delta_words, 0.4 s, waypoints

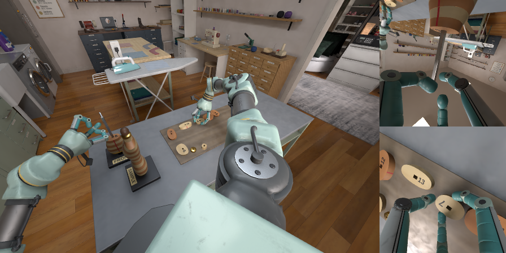R 55 567 679, -31 93 -17, 83 36 43, 41, tips 0 -25 145, 28 14 146, -26 13 146. L -372 378 420, 16 14 98, -74 68 2, 9, tips 0 0 147, 17 -9 108, -16 -10 108. Base. Head -59 42. Camera 597, 0 67 74, 100 0 0

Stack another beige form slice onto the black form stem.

R left 44 up 61 near 22 cw 24 close 15t500500500i494499498m506499498 L right 0 open 1t500500500i500500500m500500500 B500500500
